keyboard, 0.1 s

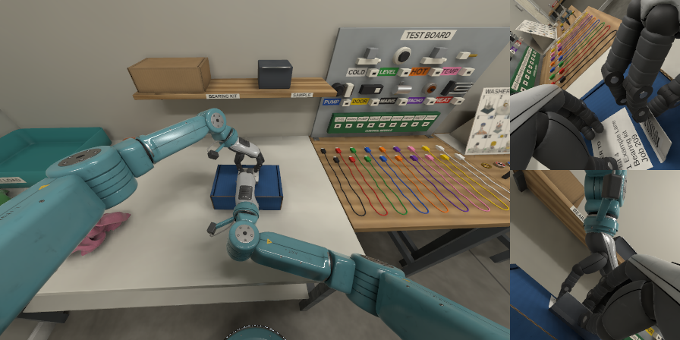R -25 419 379, 6 64 76, 6 -77 64, 1, tips 17 39 123, 22 54 124, 5 56 123. L -22 433 452, -1 100 5, -99 0 -15, 35, tips 15 -22 124, 21 -71 125, 4 -72 125. Base. Head 0 44. Camera 1328, 0 69 72, 100 0 0

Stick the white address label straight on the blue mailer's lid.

R> r1 s4 z15 thumb -1 -6 1 index -1 3 0 middle 0 3 0 L> z3
